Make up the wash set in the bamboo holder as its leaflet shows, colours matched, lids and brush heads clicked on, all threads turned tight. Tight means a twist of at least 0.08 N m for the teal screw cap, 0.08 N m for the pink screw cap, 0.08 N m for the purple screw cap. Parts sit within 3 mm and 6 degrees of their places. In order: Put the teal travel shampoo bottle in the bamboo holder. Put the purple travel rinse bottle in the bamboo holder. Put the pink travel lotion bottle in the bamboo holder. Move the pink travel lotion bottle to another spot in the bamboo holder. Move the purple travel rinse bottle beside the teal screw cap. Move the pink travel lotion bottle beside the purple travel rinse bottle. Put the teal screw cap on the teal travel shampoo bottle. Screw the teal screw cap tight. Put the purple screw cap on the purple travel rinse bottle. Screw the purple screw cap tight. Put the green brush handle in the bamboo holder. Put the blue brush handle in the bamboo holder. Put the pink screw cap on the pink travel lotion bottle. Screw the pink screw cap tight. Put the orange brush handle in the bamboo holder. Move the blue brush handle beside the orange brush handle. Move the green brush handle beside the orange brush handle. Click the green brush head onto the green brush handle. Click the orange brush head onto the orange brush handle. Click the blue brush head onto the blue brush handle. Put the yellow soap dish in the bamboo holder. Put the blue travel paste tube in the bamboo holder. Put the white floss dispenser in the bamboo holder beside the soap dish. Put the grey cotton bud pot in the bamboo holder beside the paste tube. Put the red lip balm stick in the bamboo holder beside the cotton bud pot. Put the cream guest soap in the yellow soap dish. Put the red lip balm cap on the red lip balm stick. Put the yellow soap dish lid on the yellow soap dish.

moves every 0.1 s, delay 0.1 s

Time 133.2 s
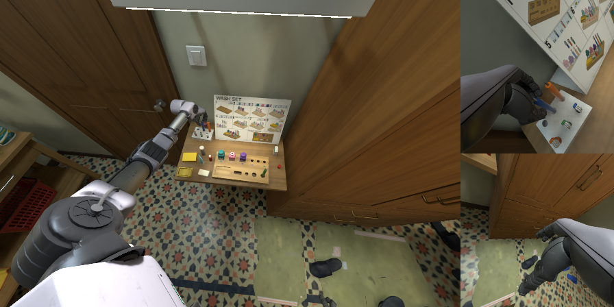C561 R575688192500600500572500570096t515488623i526605624m505606625r484606622l460602603e503629116 L455682415501600500441500419026t515473624i522433625m505433625r489460566l473462559e427618317 E545560

L500502500t500496500i500505500m500505500
Lt500496500i500505500m500505500
Li500505500m500505500
Lt500496500i499505500m500505500
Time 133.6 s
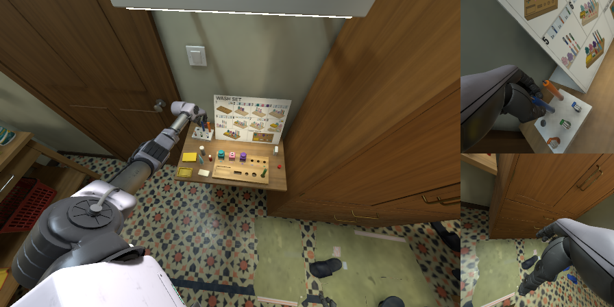C561 R575688192500600500572500570096t515488623i526605624m505606625r484606622l460602603e503629116 L455683414500600500441500419014t515469624i522439625m505439625r489460566l473462559e429618317 E545560

Lt500501500i499506500m500506500
Lt500498499i500502499m500502499
Lt501491497i500503498m500503497r500500499l500500499
Lt502484495i500503498m500504497r500500497l500500497
